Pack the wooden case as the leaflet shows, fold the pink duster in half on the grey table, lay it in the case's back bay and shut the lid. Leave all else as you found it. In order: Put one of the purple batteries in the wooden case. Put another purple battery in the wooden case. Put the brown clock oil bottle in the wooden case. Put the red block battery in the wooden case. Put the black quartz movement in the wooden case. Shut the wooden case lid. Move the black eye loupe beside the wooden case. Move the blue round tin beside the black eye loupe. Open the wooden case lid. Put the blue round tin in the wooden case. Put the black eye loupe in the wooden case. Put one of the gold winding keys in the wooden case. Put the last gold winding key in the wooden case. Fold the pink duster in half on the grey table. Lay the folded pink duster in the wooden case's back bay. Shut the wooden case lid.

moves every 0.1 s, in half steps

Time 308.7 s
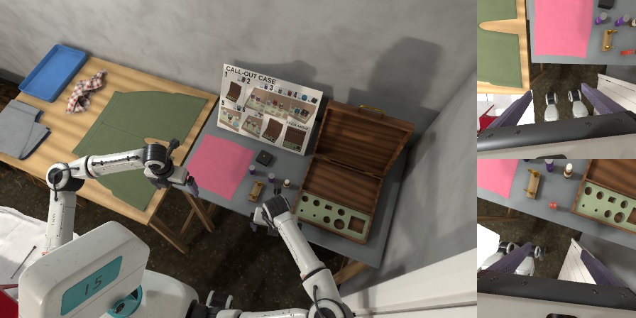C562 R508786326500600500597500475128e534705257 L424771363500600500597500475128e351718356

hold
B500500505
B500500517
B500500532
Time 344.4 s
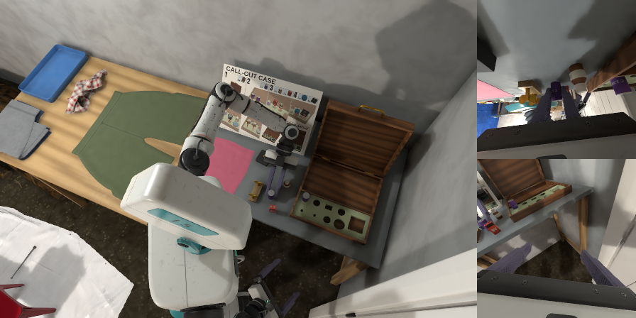C562 R520826295558556559546537419128e436780195 L508817372469558424593500462025e466739440

hold
L500504500500500500510
hold
hold
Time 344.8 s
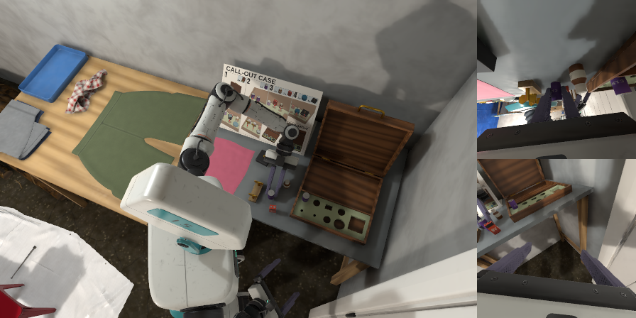C562 R520827295558556559546537419128e436780195 L508817372469557424593500463031e466739440

hold
L500496500
L500470500
L500446502502502498500
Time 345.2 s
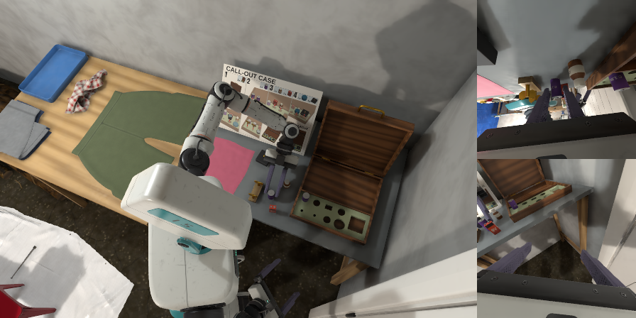C562 R520827295558556559546537419128e436780195 L508813372469558425593500462035e465738440

L498440502507510491500
L496446500510518485500
L496464500512524481500
L498482500514526481500
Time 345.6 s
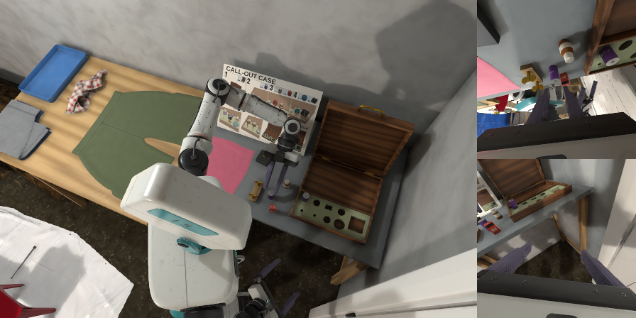C562 R520827295558556559546537419128e436780195 L507803373467568434586493449035e462734442

L498492500516526482500
L498494500514526479500
L498496500514524479500
L500500500514524481500
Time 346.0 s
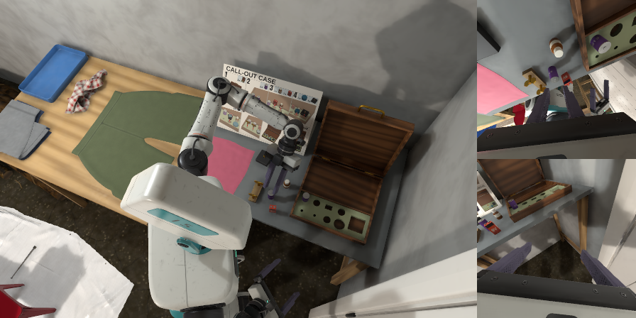C562 R520827295558556559546537419128e436780195 L507802373467580450573488433035e464732441

L500502502514524481500e512490497
L502502502516526480500
L500502500516526480500
L500502500514524479500
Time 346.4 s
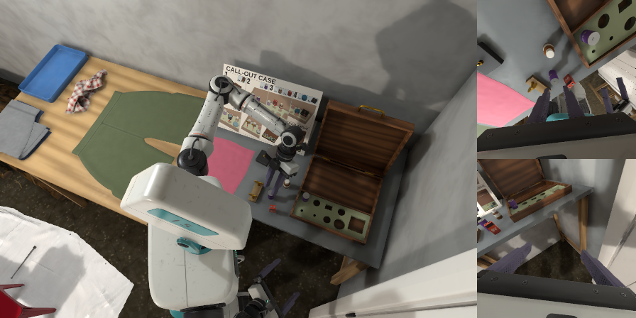C562 R520827295558556559546537419128e436780195 L507802373472590466556487419035e467730441

L502502500514524481500
L502502502514524481500
L502502500514524479500
L502502500516526480500
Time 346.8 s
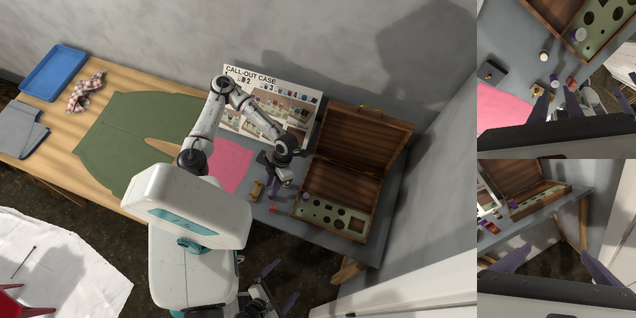C562 R520827295558556559546537419128e436780195 L507803373481596481538489408035e468730440

L502502500516526480500
L502502500514524481500
L502502500514524481500
L504504500514524481500e515492496
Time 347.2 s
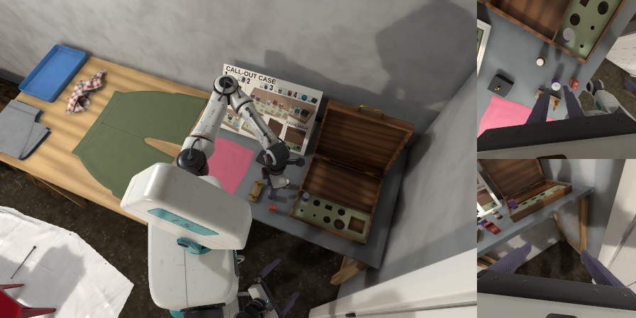C562 R520827295558556559546537419128e436780195 L508803373494600495519496402035e471729439

L502508500512518485500
L502512500509514489500
L502510500505508494500
hold
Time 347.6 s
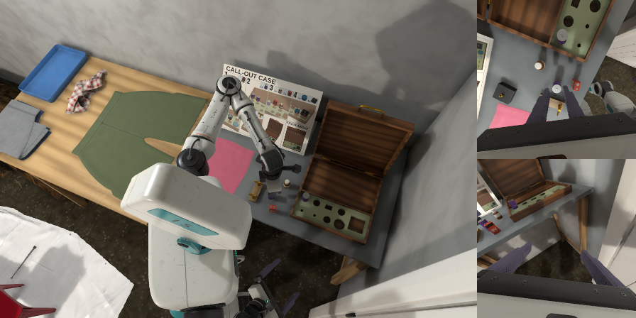C562 R520827295558556559546537419128e436780195 L509805373500600500510500400035e473729439

hold
hold
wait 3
L496520498500500500503
L494540497
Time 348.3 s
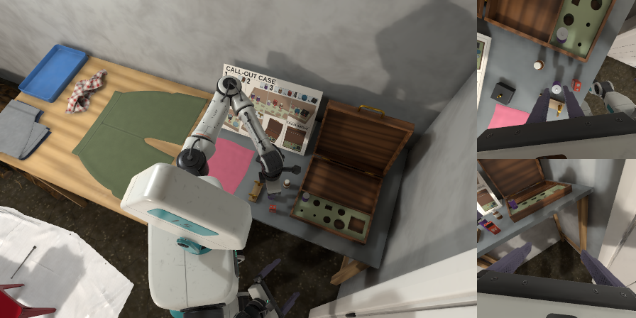C562 R520827295558556559546537419128e436780195 L508808373500600500510500400035e474729439

L496546498
L500542500
L500524500
L500506500
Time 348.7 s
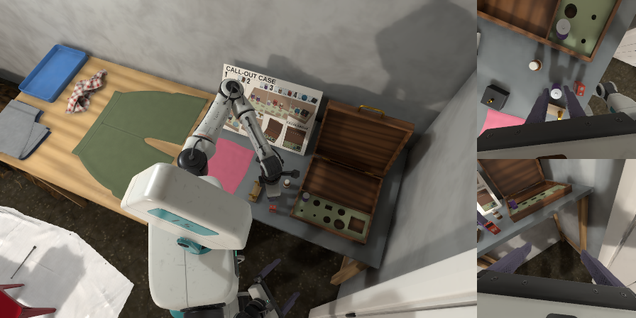C562 R520827295558556559546537419128e436780195 L508815373500600500510500401038e475733438

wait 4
L500500500500500500462
hold
hold
hold
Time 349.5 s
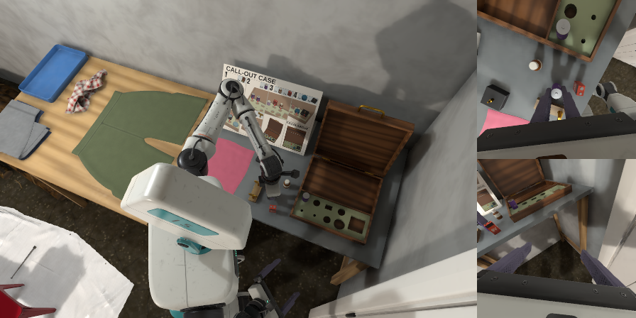C562 R520827295558556559546537419128e436780195 L508815373500600500510500400025e474733438

hold
hold
L500486500
L502458500500502500500
L516434498500508500500
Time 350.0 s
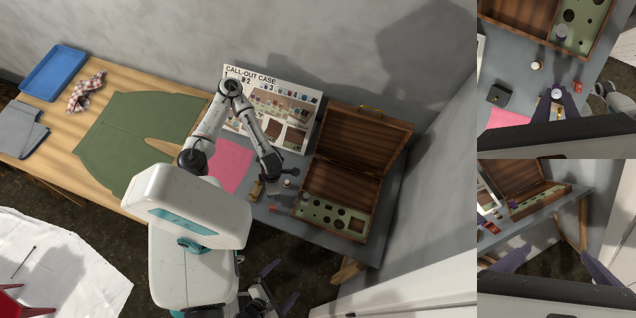C562 R520827295558556559546537419128e436780195 L508809373500600500508500400025e474731438

L535424492500518500500
Re500500502 L554436488500526500500e540470484
L566462485500532500500e549478477
L570482485500536500500e551490473
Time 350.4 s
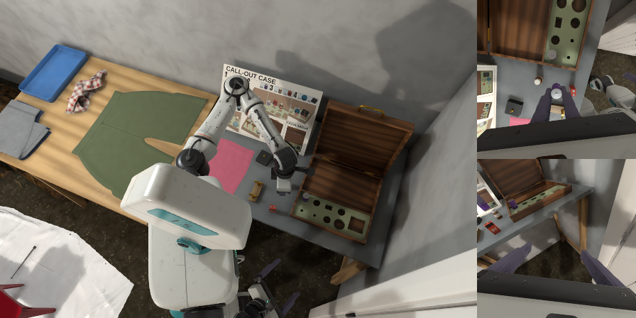C562 R520827295558556559546537419128e436781195 L521798370500600500487500401025e481726435

L572494486500536500500e547496475
L572500486500534498500e545498473
L572500486500534498500e546496469
L572498486500536498500e544500468
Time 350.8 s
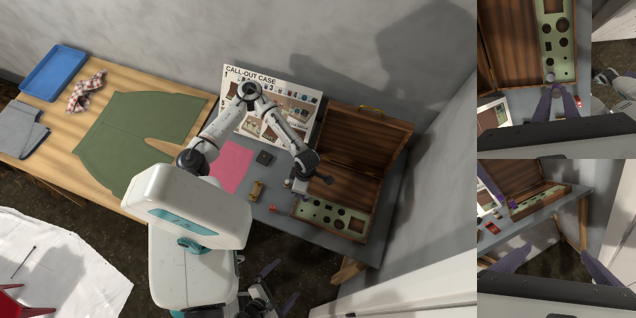C562 R520826295558556559546537419128e436781195 L536797367499600500461500408025e492725429

L570500485500536498500e542500466
L570506485500534498500
L568512485500534496500
L549526489500526498500
